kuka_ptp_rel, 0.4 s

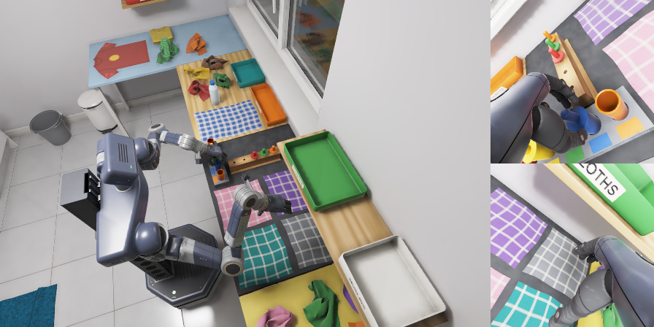R joints 22 75 -30 90 34 -115 24, 558 -193 273, 0 0 -100, 100 0 0, 96, tips 15 -12 123, 21 106 124, 4 106 125, -13 107 122, -28 104 102. L joints 75 65 -80 132 48 -89 47, 399 232 108, 0 0 -100, -100 0 0, 41, tips 15 -20 124, 24 -75 125, 7 -76 125, -10 -41 64, -22 -40 57. Torso joints 480. Base. Camera 361 -652 1338, 12 56 -82, 95 -29 -6

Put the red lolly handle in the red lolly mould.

L: PTP_REL {A1 0.04, A2 0.15, A3 0.38, A4 0.02, A5 0.38, A6 -0.14, A7 -0.12}
L: GRIP(36.0)
L: SET_middle({middle_x 0.5, middle_y 1.2, middle_z -0.1})
L: SET_ring({ring_x 0.0, ring_y 1.0, ring_z 2.0})
L: SET_little({little_x -0.2, little_y 0.1, little_z 1.4})
